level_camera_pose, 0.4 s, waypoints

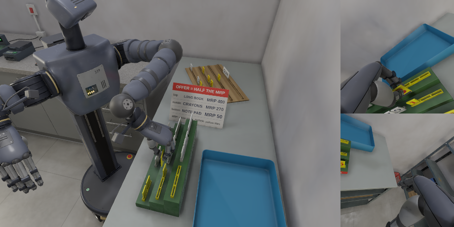R -393 487 332, 0 100 0, 61 0 -79, 96, tips 15 -12 123, 21 106 124, 4 106 125, -13 107 122, -28 104 102. L -34 563 432, 6 100 0, -98 6 18, 0, tips 15 -39 124, 24 -53 125, 6 -53 125, -10 -42 56, -22 -41 52. Base. Camera 1641, -1 66 76, 100 1 0
R402622333500600500561500421096t500500500i500500500m500500500r500500500l500500500 L491641358506600500402506518000t500500500i500500500m500500500r500500500l500500500 B500500500

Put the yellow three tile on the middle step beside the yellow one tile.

L490661353506600498402506520001t501487496i499506497m499507496l500499500
